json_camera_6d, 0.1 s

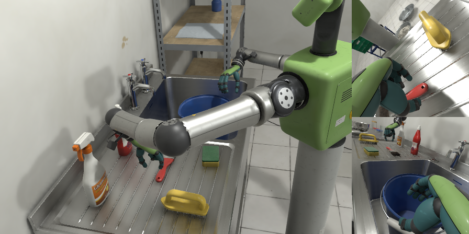R 280 -134 1720, 5 100 -3, -87 3 -50, 51, tips 15 14 124, 21 80 125, 4 80 125, -12 81 122, -27 82 109. L -84 174 1226, 10 78 62, -97 -7 23, 26, tips 15 -18 124, 15 -76 126, 6 -43 74, -10 -40 67, -22 -39 60. Camera 1763, -7 -84 -53
{"right": {"position": [0.280, -0.134, 1.720], "rotation": [0.495, -0.054, -0.867, -0.867, 0.030, -0.497], "gripper": 0.051, "thumb": [0.015, 0.014, 0.124], "index": [0.021, 0.080, 0.125], "middle": [0.004, 0.080, 0.125], "ring": [-0.012, 0.081, 0.122], "little": [-0.027, 0.082, 0.109]}, "left": {"position": [-0.084, 0.174, 1.226], "rotation": [-0.224, 0.621, -0.751, -0.970, -0.065, 0.235], "gripper": 0.026, "thumb": [0.015, -0.018, 0.124], "index": [0.015, -0.076, 0.126], "middle": [0.006, -0.043, 0.074], "ring": [-0.010, -0.040, 0.067], "little": [-0.022, -0.039, 0.060]}}

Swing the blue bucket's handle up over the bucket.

{"right": {"position": [0.280, -0.134, 1.721], "rotation": [0.495, -0.054, -0.867, -0.867, 0.031, -0.497], "gripper": 0.051, "thumb": [0.015, 0.014, 0.124], "index": [0.021, 0.080, 0.126], "middle": [0.004, 0.080, 0.125], "ring": [-0.012, 0.080, 0.122], "little": [-0.027, 0.083, 0.109]}, "left": {"position": [-0.081, 0.183, 1.228], "rotation": [-0.212, 0.648, -0.732, -0.972, -0.061, 0.228], "gripper": 0.026, "thumb": [0.015, -0.018, 0.124], "index": [0.015, -0.075, 0.125], "middle": [0.006, -0.043, 0.075], "ring": [-0.010, -0.040, 0.067], "little": [-0.021, -0.038, 0.059]}}
